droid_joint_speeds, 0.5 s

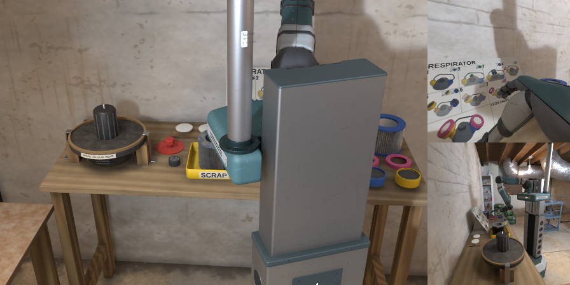R joints 23 73 133 -98 53, 466 -136 151, 77 19 -61, 42 -87 26, 96, tips 15 -16 121, 21 95 125, 4 98 125. Torso joints 806. Camera -1011 472 968, 84 -21 -49, -25 -97 -2

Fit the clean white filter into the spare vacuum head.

[0.53, -0.34, -0.16, 0.77, -0.71, 0.37, 0.000, 0.036, 0.003, 0.000, -0.030, 0.001, 0.000, -0.024, 0.001, 0.000]
